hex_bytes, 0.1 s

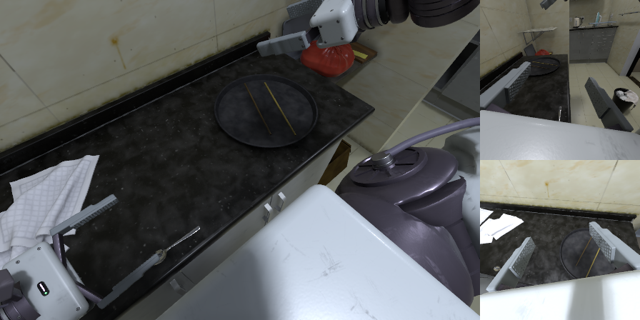R 74 220 438, -69 50 52, 52 -16 84, 104. L -171 369 120, 72 7 69, 64 32 -70, 104. Camera 1347, 0 82 57, 100 0 0

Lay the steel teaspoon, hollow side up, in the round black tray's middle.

8038018038008007FF0008037FC7FF8007FE7FE000
